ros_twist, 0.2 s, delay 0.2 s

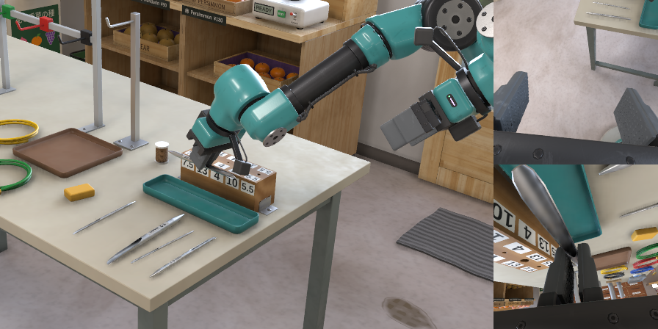R 834 11 915, 45 -19 -87, 47 88 6, 9. L 433 277 1151, 74 8 -67, -15 -95 -29, 94. Camera 352 1297 1560, 26 -86 -43, -95 -32 6

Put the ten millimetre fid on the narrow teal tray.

right_twist: {linear: {x: 0.003, y: 0.002, z: -0.125}, angular: {x: -0.28, y: -0.08, z: 0.24}}
right_gripper: {position: 0.000}
left_twist: {linear: {x: 0.000, y: 0.000, z: 0.000}, angular: {x: 0.00, y: 0.00, z: 0.00}}
left_gripper: {position: 0.094}
